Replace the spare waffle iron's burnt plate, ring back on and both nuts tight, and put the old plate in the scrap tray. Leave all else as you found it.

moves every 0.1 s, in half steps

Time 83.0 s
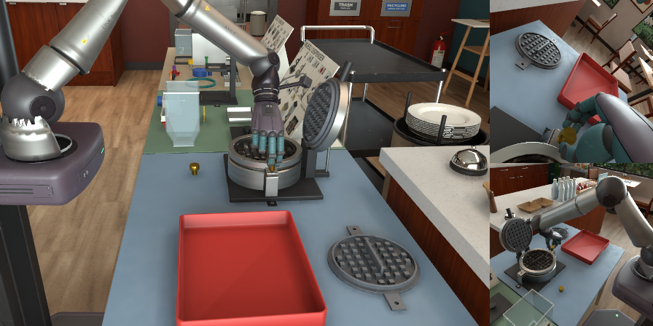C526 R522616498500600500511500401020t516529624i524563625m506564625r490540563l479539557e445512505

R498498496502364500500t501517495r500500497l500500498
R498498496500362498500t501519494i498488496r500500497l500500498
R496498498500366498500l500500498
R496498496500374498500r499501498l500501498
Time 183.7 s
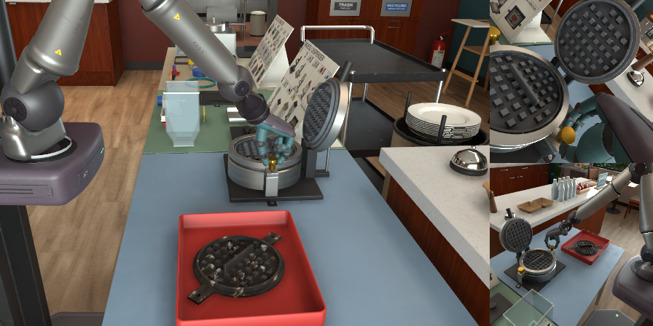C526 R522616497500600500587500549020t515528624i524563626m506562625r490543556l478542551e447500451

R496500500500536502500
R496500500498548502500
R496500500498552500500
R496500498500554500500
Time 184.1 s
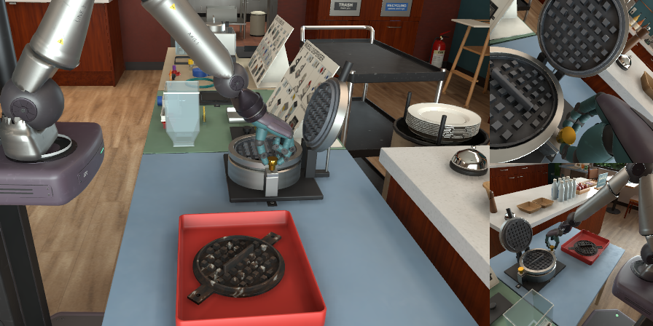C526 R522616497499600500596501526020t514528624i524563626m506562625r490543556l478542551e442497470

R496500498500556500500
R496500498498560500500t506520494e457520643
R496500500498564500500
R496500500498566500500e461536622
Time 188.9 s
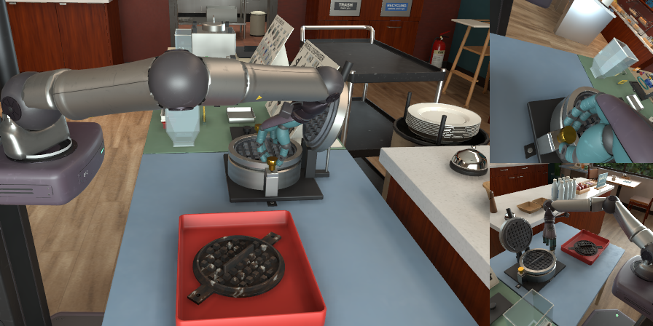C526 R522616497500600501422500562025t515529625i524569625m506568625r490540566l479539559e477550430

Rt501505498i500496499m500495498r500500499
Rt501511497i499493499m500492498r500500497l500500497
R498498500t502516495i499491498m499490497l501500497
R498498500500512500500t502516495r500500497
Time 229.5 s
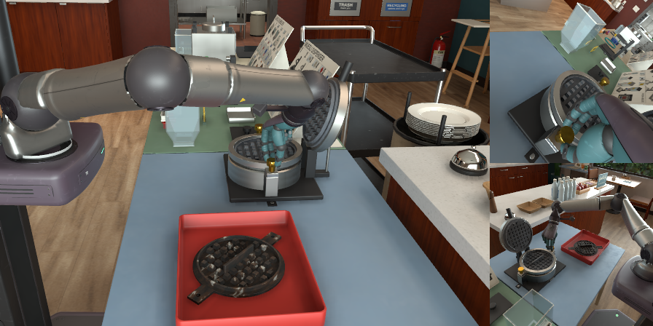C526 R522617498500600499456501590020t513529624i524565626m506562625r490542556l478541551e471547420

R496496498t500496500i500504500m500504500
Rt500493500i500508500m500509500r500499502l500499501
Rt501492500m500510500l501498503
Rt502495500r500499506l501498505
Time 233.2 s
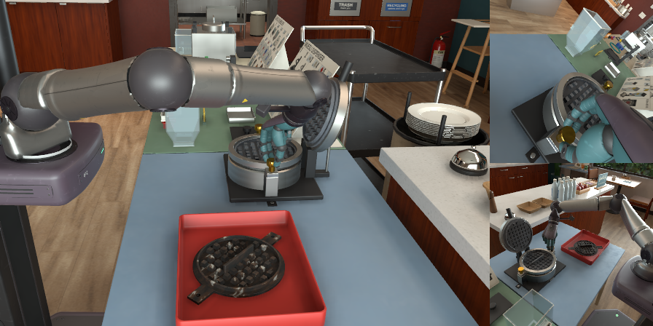C526 R522617497500600499454501589021t515530624i523565625m507565625r490543556l478541551e471547420

R498496498502558500500
R500498498502562500500
R500496498500564498500e461460471
R500496498500562498500
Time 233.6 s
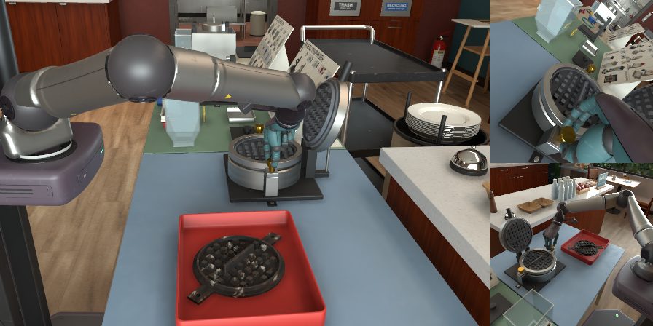C526 R522617497499600499489500599021t514530624i524565625m507565625r490543556l478541551e465541414

R500496498500562498500
R500496498500564500500
R500496498500564500500
R500496498500562498500
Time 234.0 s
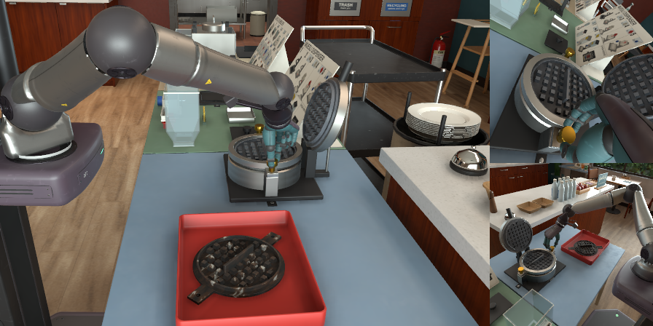C526 R522617497499600499527501596021t514530624i524565625m507565625r490543556l478541551e459530414

R500496498500548498500
R500496498500536498500
R500496500500526500500
R500498498500522500500t504517495
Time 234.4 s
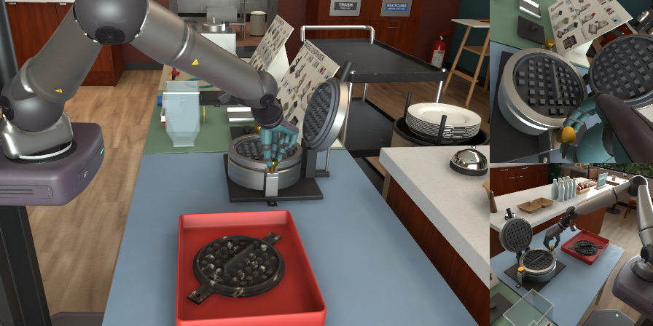C526 R521617497500600500548501588020t514530624i524565625m507565625r490543556l478541551e455520420

R500498498500522498500
R500498498500522498500
R500498498500522498500
R500498498500520500500t505518495
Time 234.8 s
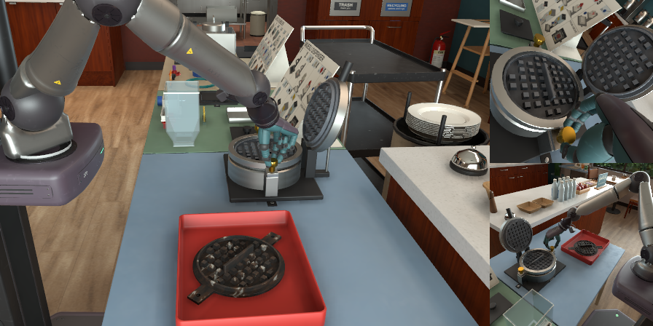C526 R521617497500600500559500580020t514530624i524565625m507565625r490543556l478541551e453515425

R500498498500520500500
R500498498498520500500
R500498498498522500500
R500498498500524500500t506518494m499491497
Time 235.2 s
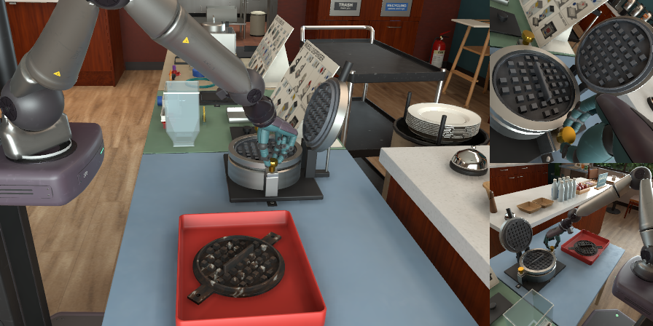C526 R521617497500600500570501572020t514530624i524565625m507565625r490543556l478541551e452510432

R500500498500536500500
R500500498500546500500
R500498500498538498500
hold
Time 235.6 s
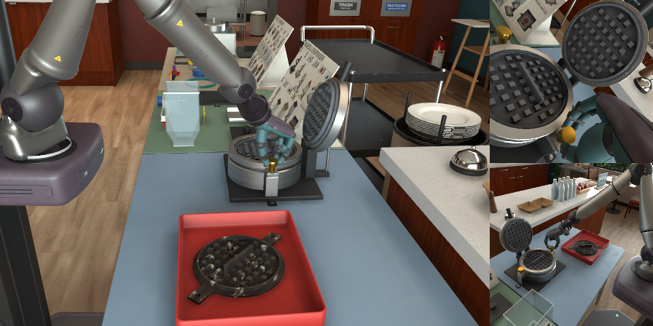C526 R521617497499600500583501556020t514530624i524565625m506564625r490543556l478541551e448502447

hold
R500498498500502500500t508519494m499493497
hold
hold
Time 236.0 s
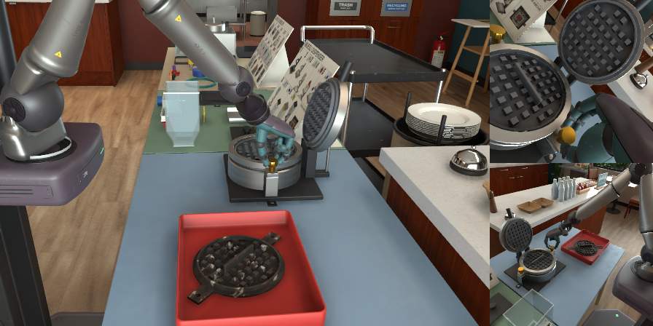C526 R521617497500600500586500552020t514529624i524564625m506564625r490543556l478541551e448501449

R500496498500488500500t506514496i499494498m500495498
R500494498500478500500t502505499i500498500m500498500
R500494498500480500500t500499500i500501500m500501500
Rt499497500i500503500m500503500
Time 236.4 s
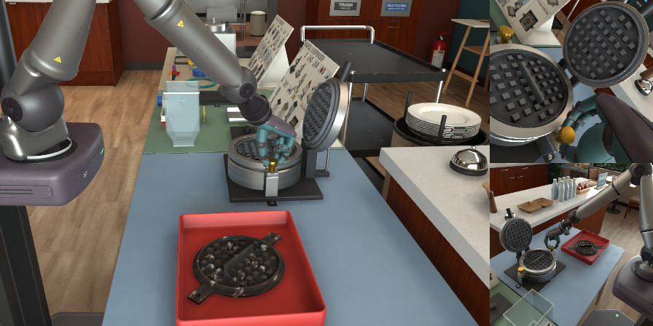C526 R522617497499600499581501559022t515528624i524566625m505564625r490543556l478541551e449503443

Rt499495500i499504500m500505500
Rt500492500i499508500m500508500r500498503l500500503
Rt501494500i500505500m501506500r500499503l500499503
Rr500498506l501498506
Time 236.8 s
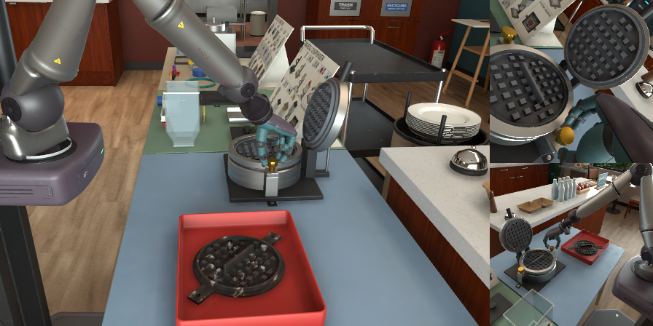C526 R522616497500600499580501560037t514521624i523573625m506572625r490542558l478541553e449504442

Rr500499504l500499503
hold
R496500498r500500502l500500502
Rr500500502
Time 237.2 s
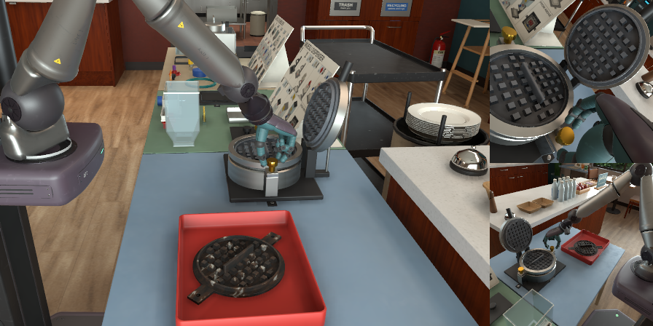C526 R522616497500600499580501560038t515520624i524573625m506573625r490541562l478540556e449504442

R498500498r500500502
Rr500500502l501500502
hold
Rr500500502
R498486500t500488500i500513500m500513500r500499501
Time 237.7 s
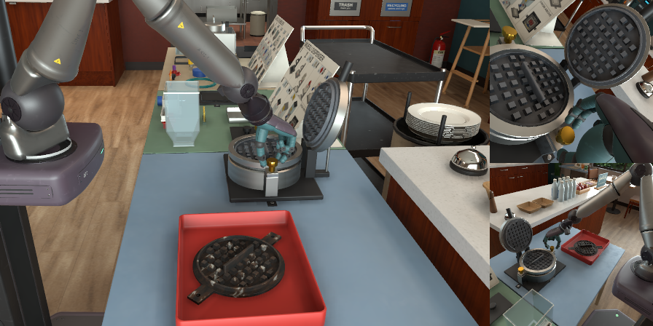C526 R522617497499600499580501560039t515520624i524573625m506573625r490541566l479540559e449504442

R498462500500502500500t500476500i500525500m500525500
R492430499500508498500t500470499i500530499m500531500
R480400498500516500500
R452390498500522500500
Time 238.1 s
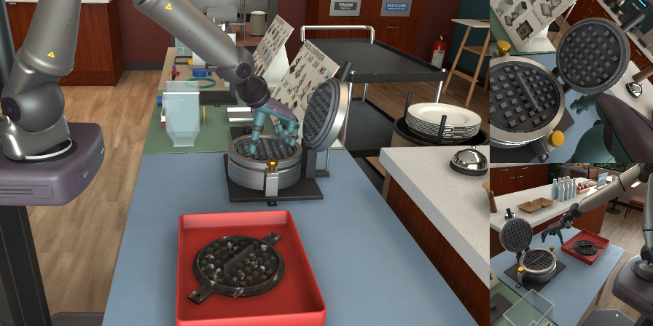C526 R520604497500600499583500555096t515489623i524605624m507605625r490540566l479540559e442498443

R417400498500526500500
R391416496500526500500
R383428495500526500500
R395442496500522500500
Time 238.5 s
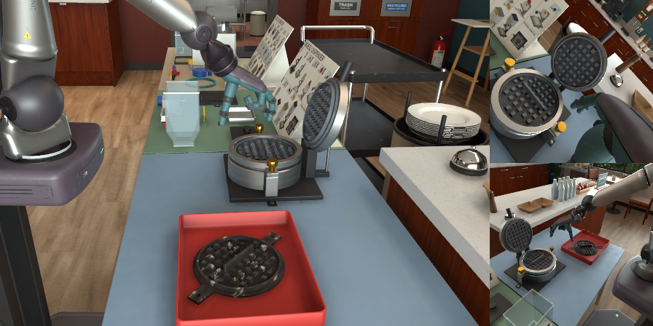C526 R502589496501600500591500541096t515488623i524606624m507606625r490540566l479540559e415487452

R415456496500518502500
R444472497
hold
hold
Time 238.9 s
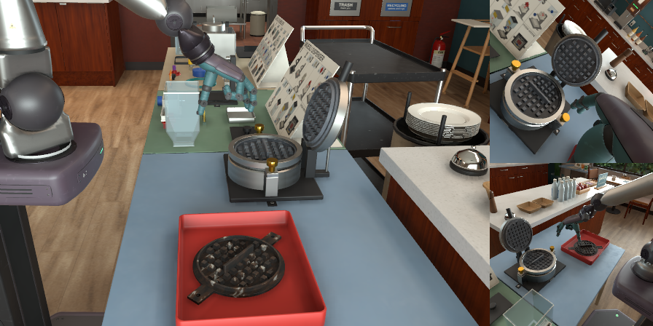C526 R493584496500600500593500535096t515488623i524606624m507606625r490540566l479540559e397485463

R500498498500500500500
hold
hold
R498500498
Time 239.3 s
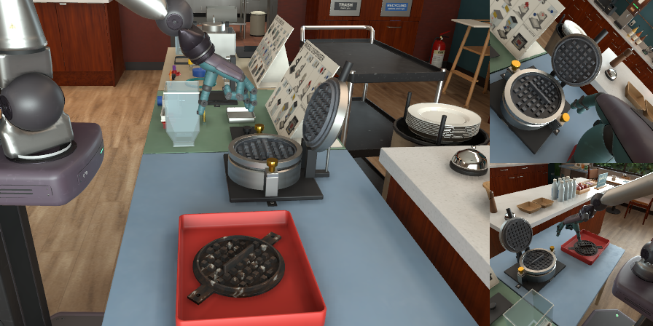C526 R493584496500600500594500535096t515488623i524606624m507606625r490540566l479540559e397485463

hold
hold
hold
hold
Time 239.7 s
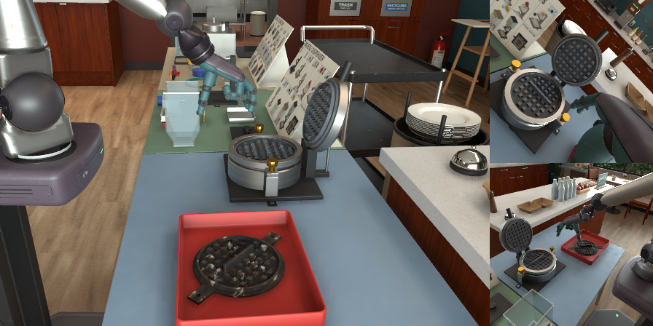C526 R493584496500600500594500535096t515488623i524606624m507606625r490540566l479540559e397485463

hold
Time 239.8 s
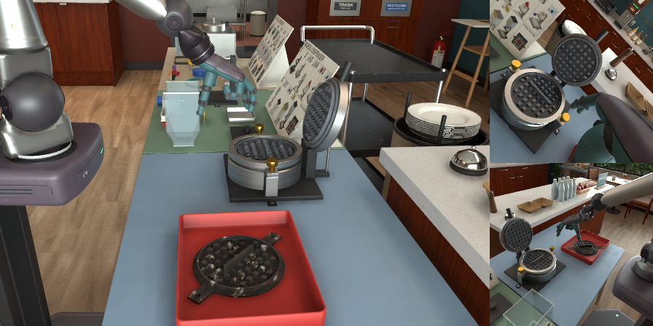C526 R493584496500600500594500535096t515488623i524606624m507606625r490540566l479540559e397485463

hold
hold
hold
hold
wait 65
done
